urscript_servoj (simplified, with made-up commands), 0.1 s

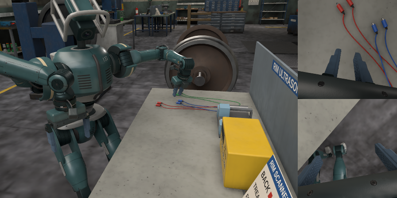R joints -29 128 31 117 -62 72 -138, 388 -284 203, 0 0 -100, 0 -100 0, 110. L joints 113 95 -115 120 -88 112 10, 247 447 124, -38 11 -92, 28 96 0, 27. Torso joints 354. Base. Camera 1073 -591 633, -66 65 -38, 71 71 -2
right: servoj([-0.5118, 2.2423, 0.5364, 2.0463, -1.0779, 1.2523, -2.4006])
right: rq_move(0)
left: servoj([1.9788, 1.6512, -2.0052, 2.1009, -1.5358, 1.9597, 0.1832])
left: rq_move(191)
set_torso([0.354])
set_base([0.000, 0.000, 0.0000])

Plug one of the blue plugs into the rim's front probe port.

left: servoj([1.9547, 1.7094, -1.9988, 2.0331, -1.5411, 1.9617, 0.2316])
set_base([0.000, 0.000, 0.0002])
